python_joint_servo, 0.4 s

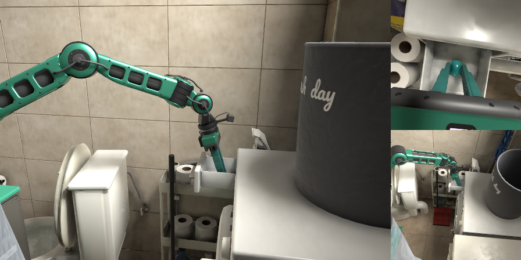R joints 64 56 -5 61 3 47 21, 565 -862 780, 0 -31 -95, -100 0 0, 29. Camera -403 -910 1238, 95 15 -29, 16 -99 1
arm.servo_j([1.118, 0.975, -0.091, 1.063, 0.054, 0.812, 0.366])
arm.gripper.move(0.029)

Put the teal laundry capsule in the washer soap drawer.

arm.servo_j([1.118, 0.984, -0.090, 1.064, 0.054, 0.801, 0.368])
arm.gripper.move(0.027)
